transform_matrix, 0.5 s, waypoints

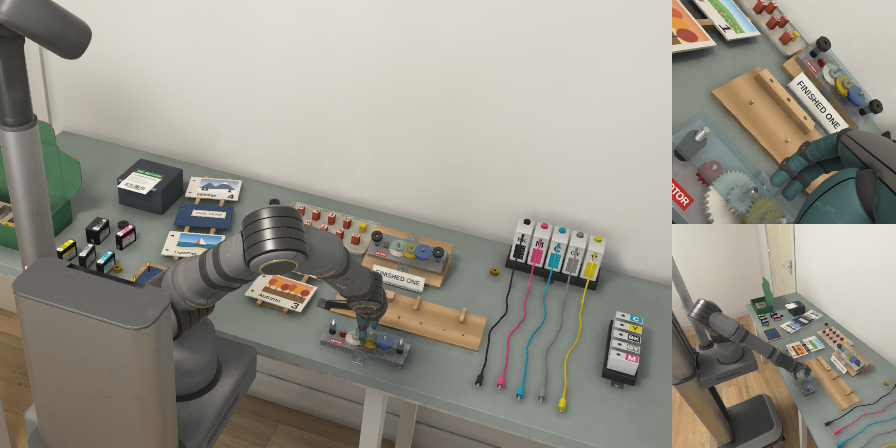R 352 -259 43, 0 -1 -100, 100 0 0, 39, tips 13 14 104, 21 65 105, 6 66 105. Base. Camera -894 -551 1166, 79 24 -56, 33 -94 7
matrix: -0.003 1.000 0.002 0.352 1.000 0.003 -0.007 -0.259 -0.007 0.002 -1.000 0.043; gripper: 0.039; thumb: 0.013 0.014 0.104; index: 0.021 0.065 0.105; middle: 0.006 0.066 0.105
base: 0.000 0.000 0.000

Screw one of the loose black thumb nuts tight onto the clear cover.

matrix: -0.064 0.998 0.004 0.362 0.998 0.064 -0.007 -0.236 -0.007 0.003 -1.000 0.083; gripper: 0.031; thumb: 0.013 0.020 0.104; index: 0.019 0.062 0.105; middle: 0.006 0.062 0.105
